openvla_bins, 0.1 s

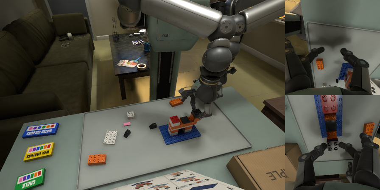R 220 64 591, 1 73 68, -26 -66 71, 31, tips 0 -24 144, 23 78 145, 0 25 146, -23 89 140. L 327 -4 720, 1 73 69, 26 66 -70, 43, tips 0 31 145, 23 -103 129, 0 -30 147, -23 -100 131. Base. Camera 560, -3 -76 -65

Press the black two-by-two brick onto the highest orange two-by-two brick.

118 123 127 129 119 119 76 128 125 128 128 130 127 128 131 128 128 129 127 128 128 128 128 128 128 88 128 128 128 128 128 128 128 128 128 128 128 128 128 128 128
